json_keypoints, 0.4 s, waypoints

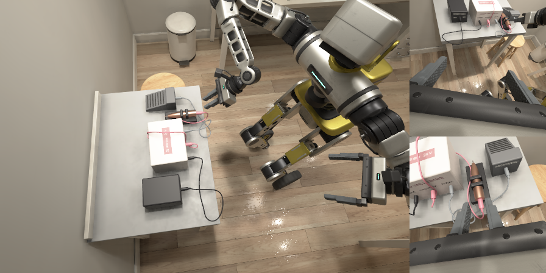R 436 -173 119, 68 -22 -70, -31 -95 0, 28. L 271 284 279, 57 -55 -61, -68 -73 2, 110. Base. Camera 684 278 903, -20 -37 -91, -90 43 3
{"right": {"points": [354.5, -146.7, 203.6, 442.9, -150.3, 119.1, 428.3, -195.8, 119.2]}, "left": {"points": [203.2, 349.7, 352.3, 226.7, 236.3, 280.1, 315.6, 331.1, 277.3]}, "base": [0.0, 0.0, 0.000]}

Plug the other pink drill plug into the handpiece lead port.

{"right": {"points": [337.4, -141.3, 252.0, 425.8, -145.1, 167.5, 411.1, -190.5, 167.7]}, "left": {"points": [203.3, 349.6, 352.5, 226.8, 236.3, 280.3, 315.7, 331.0, 277.5]}, "base": [0.2, 0.0, 0.000]}
